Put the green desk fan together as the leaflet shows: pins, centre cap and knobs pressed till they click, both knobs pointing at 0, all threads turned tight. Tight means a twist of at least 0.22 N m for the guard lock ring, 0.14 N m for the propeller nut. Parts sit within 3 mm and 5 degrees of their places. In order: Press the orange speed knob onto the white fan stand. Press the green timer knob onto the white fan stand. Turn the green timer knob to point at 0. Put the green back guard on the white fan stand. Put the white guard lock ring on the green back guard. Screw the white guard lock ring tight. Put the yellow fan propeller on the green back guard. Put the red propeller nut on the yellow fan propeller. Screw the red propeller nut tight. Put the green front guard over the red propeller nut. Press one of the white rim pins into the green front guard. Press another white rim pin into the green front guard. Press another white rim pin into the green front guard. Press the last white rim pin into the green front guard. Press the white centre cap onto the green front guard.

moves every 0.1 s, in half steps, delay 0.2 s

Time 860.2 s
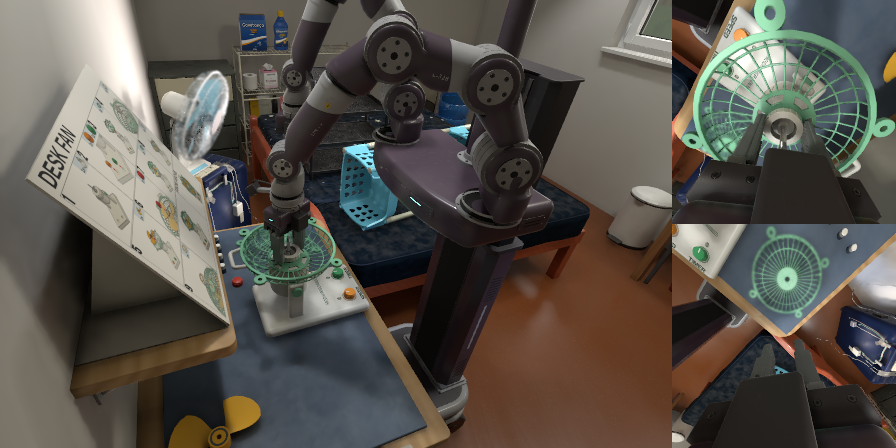C535 R478623496500600500403500524030e513505497 L481642418500600500422500437052e525532415

L504498500500610500500
L504498500500610500500
L504498500500610500500
L504498500500610498500
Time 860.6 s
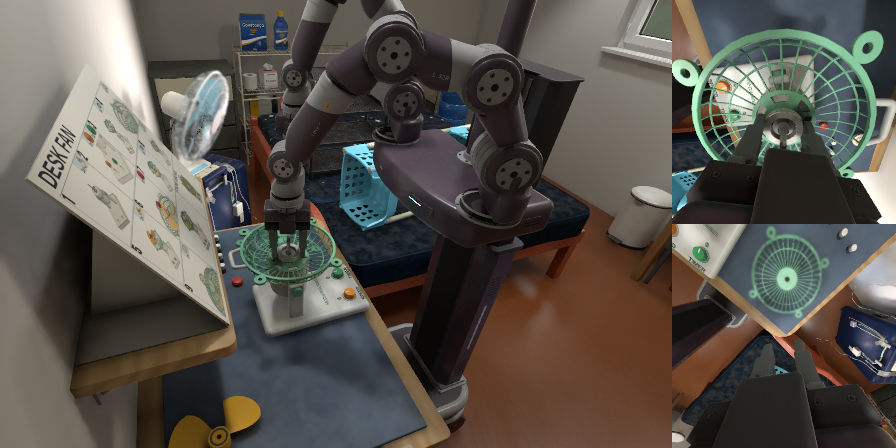C535 R478623496500600500403500524030e513505497 L481642418500600500401500514052e525532415

L504498498500608498500
L504498498502608500500
L504498498500610500500
L504498498500610500500
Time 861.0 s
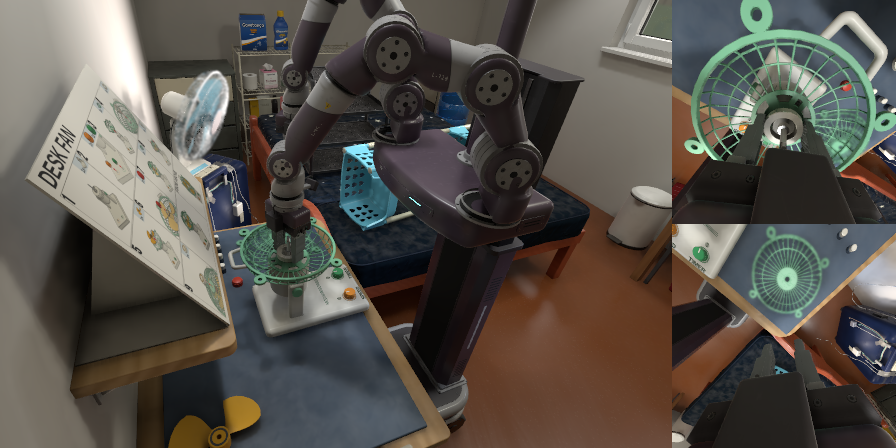C535 R478623496500600500403500524030e513505497 L480642418499600500443500582052e525532414

L504498498502610500500
L504498498500610500500
L502498498500608500500
L502498498500610498500
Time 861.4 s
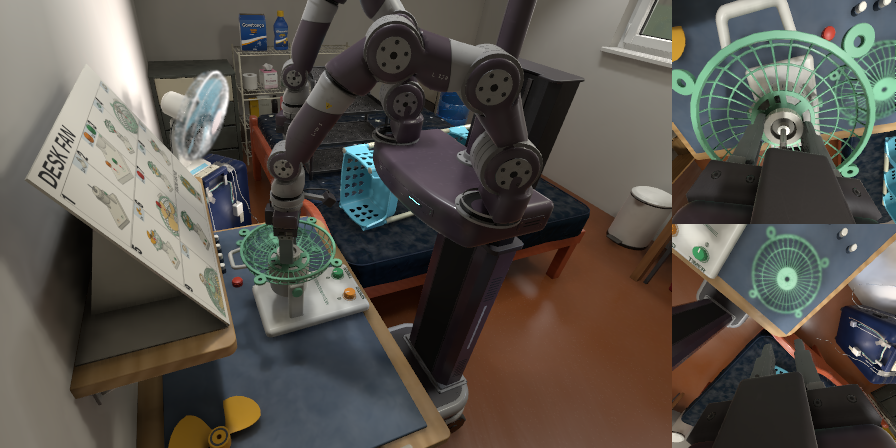C535 R478623496500600500403500524030e513505497 L480642418499600500513500599052e525532414

L502498498500610500500
L502498498502610500500
L502498498502608500500
L502498498500608500500
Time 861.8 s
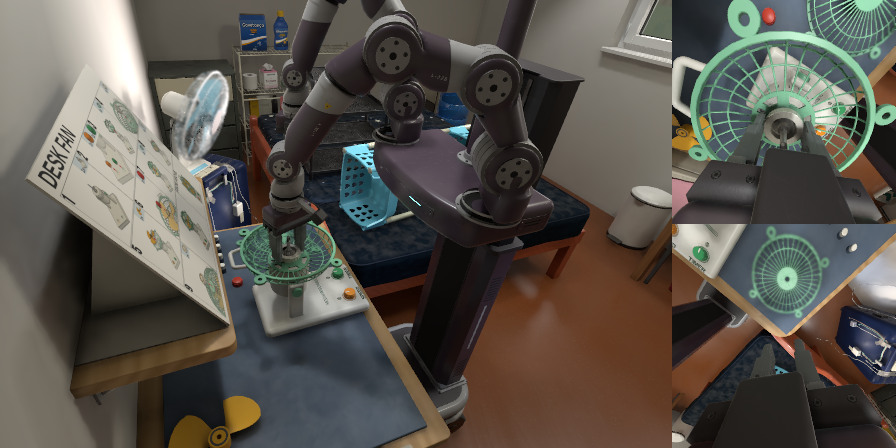C535 R478623496500600500403500524030e513505497 L481642418500600500587500549052e525532414

L502498498500610500500
L502498498500610500500
L502498500500610500500
L502498500502610500500
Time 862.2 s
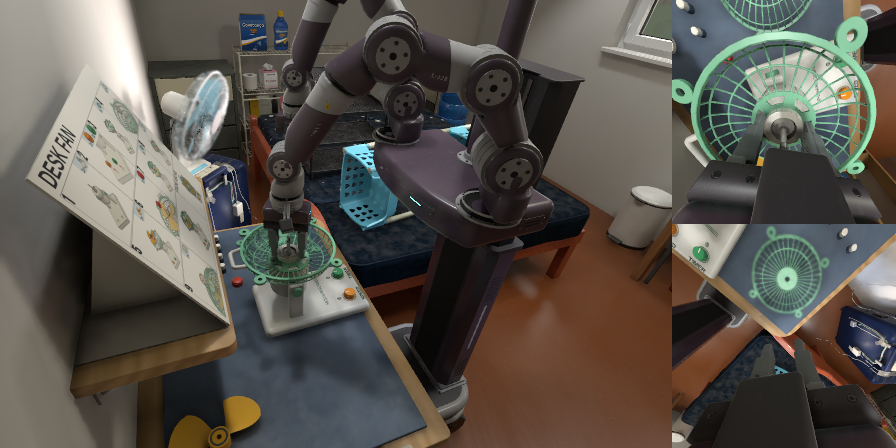C535 R478623496500600500403500524030e513505497 L481642418500600500595500469052e525532415

L502498500502610500500
L502498498500596500500
L502498500500570502500
L502498500500542500513
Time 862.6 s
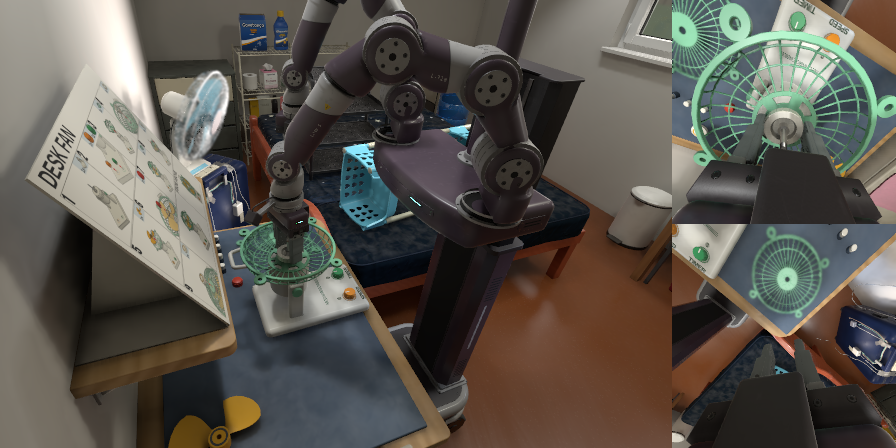C535 R478623496500600501403500524030e513505497 L481643418501600501551500414052e525532415

L502498500500518500500
hold
hold
hold
